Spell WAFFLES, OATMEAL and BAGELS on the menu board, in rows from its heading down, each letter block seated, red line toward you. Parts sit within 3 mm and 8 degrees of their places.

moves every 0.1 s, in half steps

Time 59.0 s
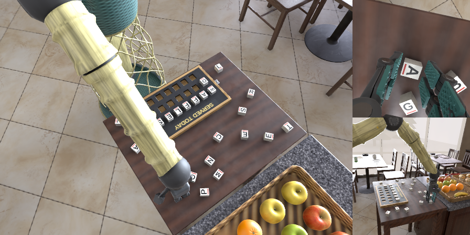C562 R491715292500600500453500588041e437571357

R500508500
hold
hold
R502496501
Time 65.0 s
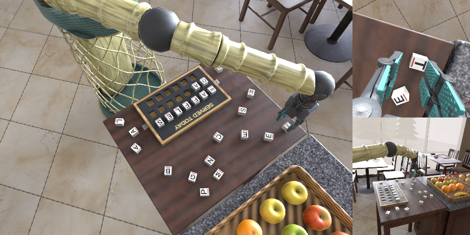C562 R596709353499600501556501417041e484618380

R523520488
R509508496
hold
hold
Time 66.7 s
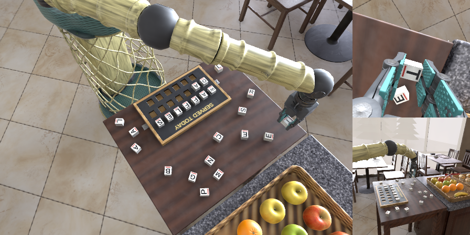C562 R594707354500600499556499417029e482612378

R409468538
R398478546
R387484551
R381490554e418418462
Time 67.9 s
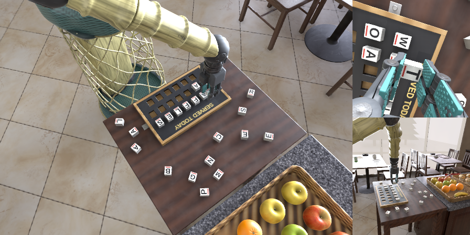C562 R525702385501600500556499417029e436564361

R399516547e466466505
R422520537e481478505
R446522523e493490503
R469526512e506502501
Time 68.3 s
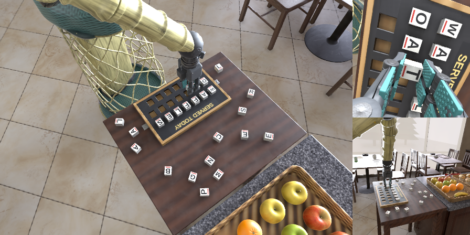C562 R504706394500600500556500417029e431558362

R490530505500498500500e515510502
R499522502e513510501
Re507506500
hold
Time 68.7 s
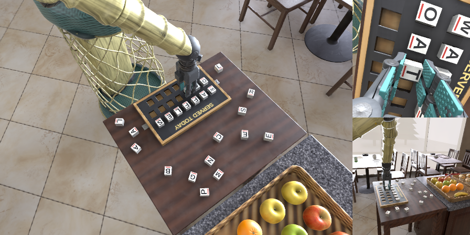C562 R503710394500600500556500417029e433560362

R499500502
hold
hold
R500508500
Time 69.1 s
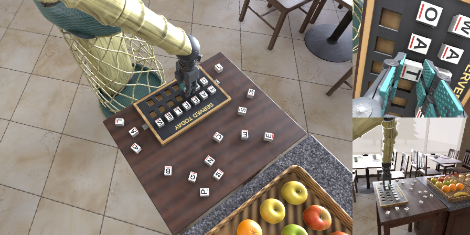C562 R502711395500600500556500417029e433560362

R497518501500502500500
R497518501
R500510500500500500511
hold
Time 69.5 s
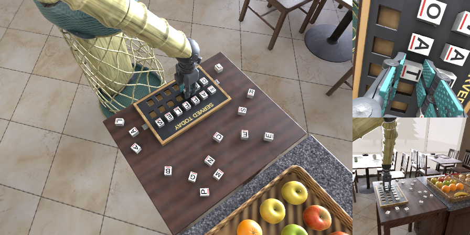C562 R502714394500600500556500417030e436561363

hold
hold
R502496501
R500480500
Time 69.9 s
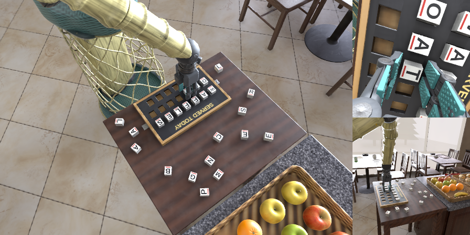C562 R502714394500600500556500417041e436561363

R500462496500502500500
R507464476500512500500e468490490
R515476448500522500500e471504482
R525486417500534500500e471512478
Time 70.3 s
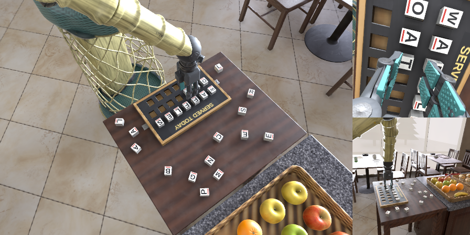C562 R503707391500600500551500414041e429559361

R532488393500544500500e474516477
R535488381500550500500e480520476
R534488378500552500500e487522478
R535494376499552502500e497524482
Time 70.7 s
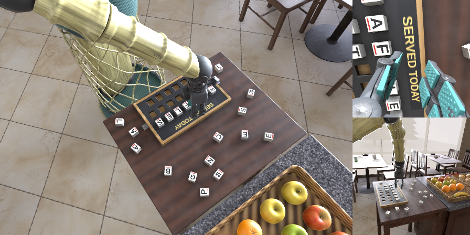C562 R511704364500600501515501401041e425563355

R536498375497552501500e505528484
R537500377498552499500e511532486
R536502379498552499500e517536487
R535504376498554499500e524542487
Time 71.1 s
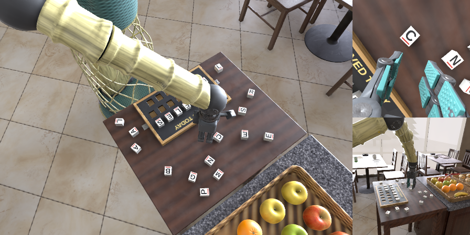C562 R518704341500600501481501402041e427571351

R536510379498552499500e531546488
R533516387498548499500e536548491
R530520401498542499500e536550494
R523526427497530501500e532548494
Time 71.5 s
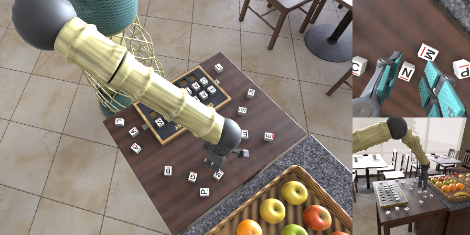C562 R526707313500600501443501418041e433582349

R516528454496520500500
R509518477497510498500
hold
hold
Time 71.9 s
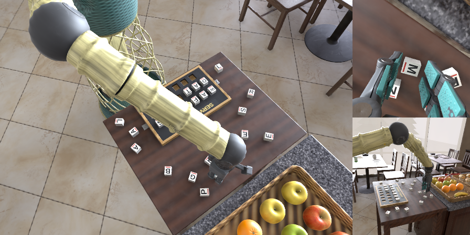C562 R528711306500600500435500424041e436588348

hold
hold
hold
R500514500
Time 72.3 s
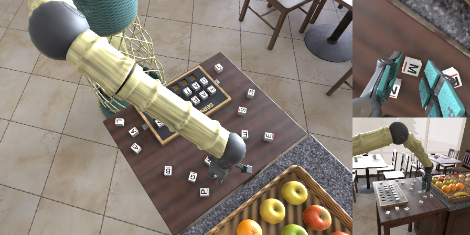C562 R528711306500600500436500424041e437587348

R499526502
R499528502
R500516500500500500482
R500506500
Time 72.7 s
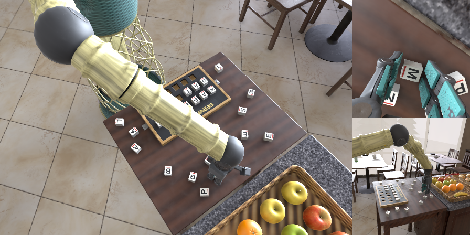C562 R528717306500600500436500424038e438590348

hold
hold
R502496501
R502480501500500500491
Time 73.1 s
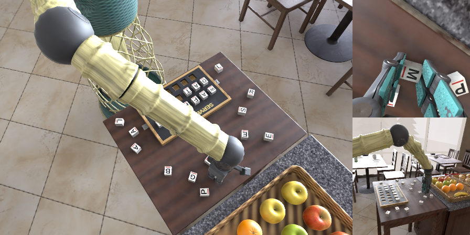C562 R528716306500600500436500424029e438590348

R499460506
R489444526500490500500
R478444552499478502500e464446506
R467454578499464502500
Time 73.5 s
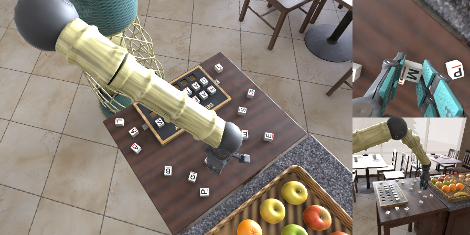C562 R525706313500600499445499417029e433581349

R460466597502456501500
R456478611502450501500
R453488616502448501500e458454507
R452494618501448503500e461462507
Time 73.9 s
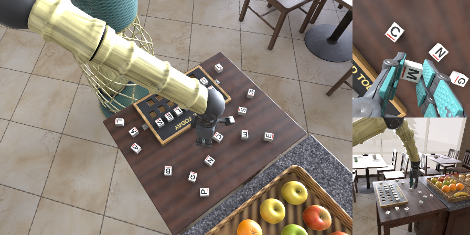C562 R515701337501600499479499402029e423569352

R450498617501448503500
R453502616502446501500
R454502619502446501500e480474509
R452506618502448501500e488480509
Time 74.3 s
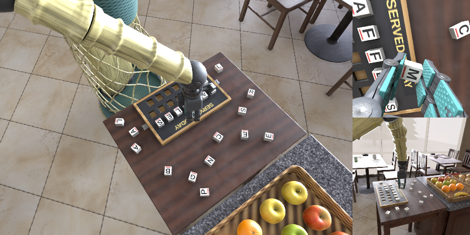C562 R504701362501600499519499402029e418561354

R451510615502448501500e497482512
R456514607501452503500e506486513
R461516596501458503500e513490513
R471520571502468501500e518498509
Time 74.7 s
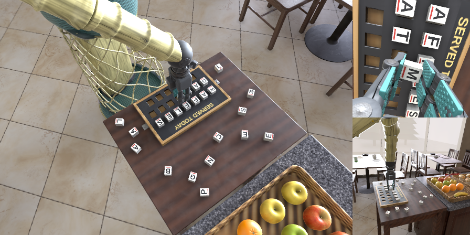C562 R496704382500600499547499412029e419557358

R481522547502478501500
R491528523502490501500
R499528506
R502518501
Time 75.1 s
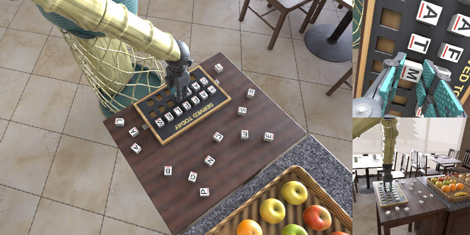C562 R493710388500600500556500417029e424558359

hold
hold
hold
R500510500500498500500
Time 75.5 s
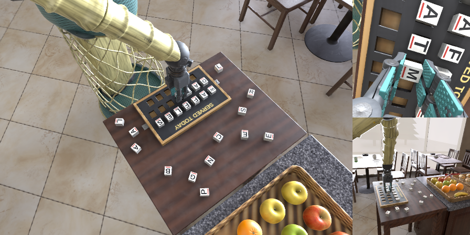C562 R493711388500600500556500417029e425559359

R499520502
R499518502
R502510501500500500511
hold
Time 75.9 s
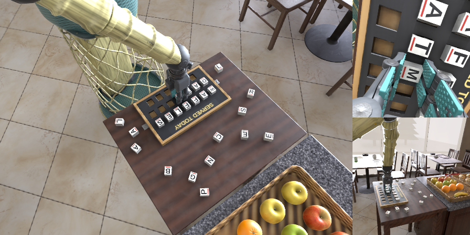C562 R493714389500600500557500418036e427560359

R500500500
hold
R500496500
R499480502
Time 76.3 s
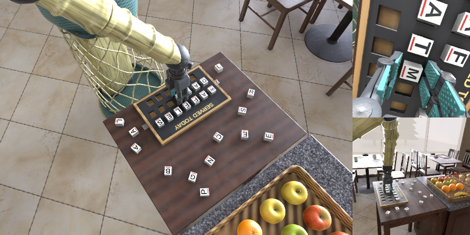C562 R493714388500600500557500418041e427560359

R503462499e472486497
R523462486500506500500e477494495
R545476469500516500500e496506495
R572484450500524500500e516518493
